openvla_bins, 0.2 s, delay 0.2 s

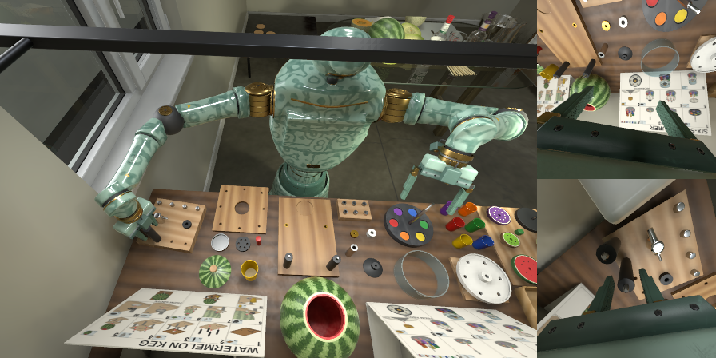R -399 170 795, -1 57 82, 41 -75 52, 44. L 434 63 652, -20 87 45, 92 32 -22, 110. Base. Camera 877, 1 -56 -83

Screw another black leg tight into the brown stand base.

128 129 128 128 129 128 27 128 128 128 128 128 128 255 128 128 128
